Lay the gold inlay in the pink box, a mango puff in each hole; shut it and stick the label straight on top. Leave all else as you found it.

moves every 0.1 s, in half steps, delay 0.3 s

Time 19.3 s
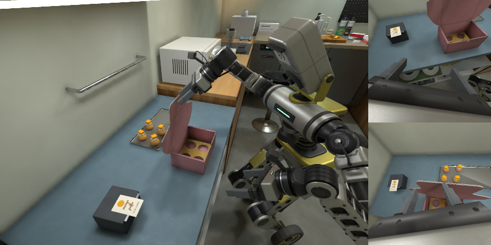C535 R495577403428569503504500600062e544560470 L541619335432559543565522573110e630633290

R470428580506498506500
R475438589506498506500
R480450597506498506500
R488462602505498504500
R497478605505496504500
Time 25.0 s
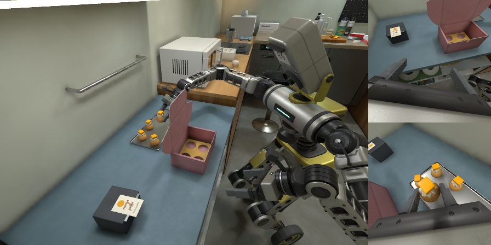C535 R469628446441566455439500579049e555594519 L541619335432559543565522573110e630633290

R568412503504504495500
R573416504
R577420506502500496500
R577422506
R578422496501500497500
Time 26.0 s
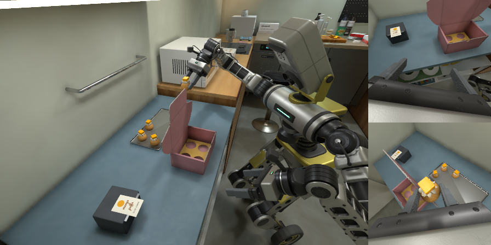C535 R505584443444572460442500582049e563579522 L541619335432559543565522573110e630633290

R503528402502518496500
R491552409502520496500
R483572423502520499500
R480584434502522499500e464490435
R478592445500520500500e466498438
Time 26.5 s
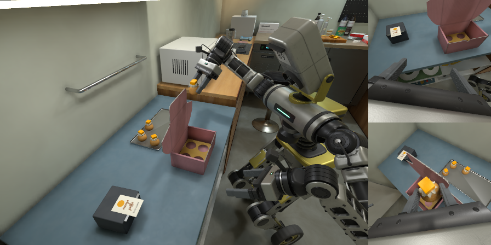C535 R510585419442575469453501588049e553567504 L541619335432559543565522573110e630633290

R476596454500520500500
R476600461500518500500
R476600465500518500500
R475598471498516501500
R475592475498514501500
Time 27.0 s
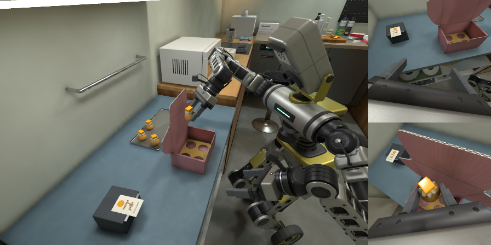C535 R504610405438576481470500595049e543568487 L541619335432559543565522573110e630633290

R481570484500510500500e482524464
R488544491500506500500
R495518496
hold
R500498500500500500500
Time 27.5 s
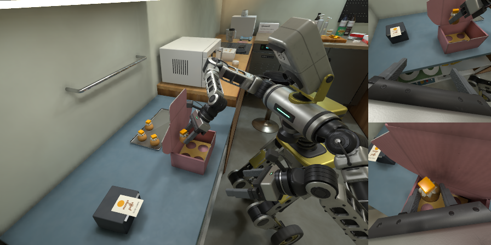C535 R499630399436576488481500598049e538575477 L541619335432559543565522573110e630633290

hold
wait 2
R500512500
R501528497
R501548497
R502560499
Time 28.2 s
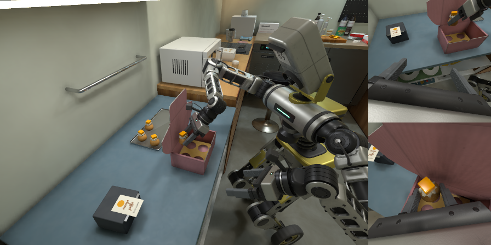C535 R498632399436576488482500598049e537576476 L541619335432559543565522573110e630633290

R502566499
R502566499e491528489
R500558500
R500546500
R500532500
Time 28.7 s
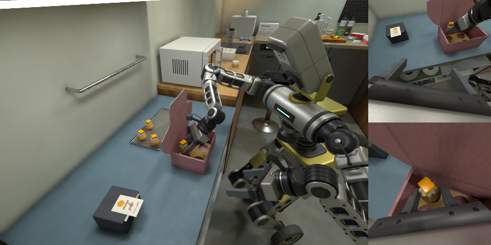C535 R499646399436576488482500598049e535582474 L541619335432559543565522573110e630633290

R500522500
R500510500
R500504500500500500510
hold
hold
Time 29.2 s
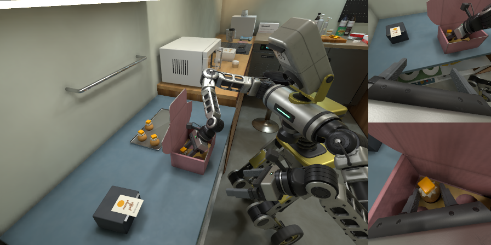C535 R499656399436576488482500598049e533588472 L541619335432559543565522573110e630633290

hold
hold
hold
hold
hold
hold
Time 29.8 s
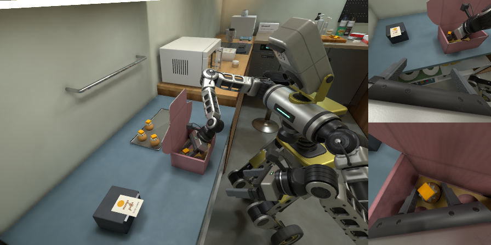C535 R499656399436576488482500598059e533588472 L541619335432559543565522573110e630633290

R500486500
R500466500
R500438500
R500416500e513454513
R500404500e517444513
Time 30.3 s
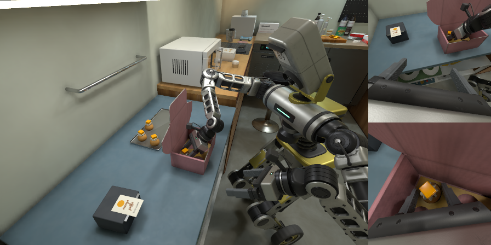C535 R499654399436576488482500598059e533586473 L541619335432559543565522573110e630633290

R503400501
R508396502500498500500
R514392503499496503503
R518390506499494506500
R517392508499490506500e529454527
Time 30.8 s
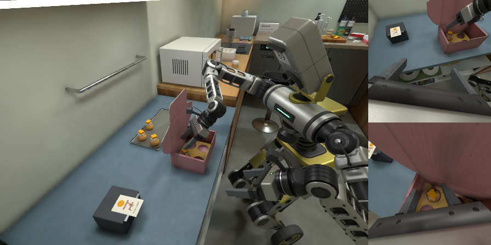C535 R499633399436576488481500598059e537576476 L541619335432559543565522573110e630633290

R517392516499488506500
R515392521499486506500
R511394529499484506500
R506396536499480506500
R496404547498478504500
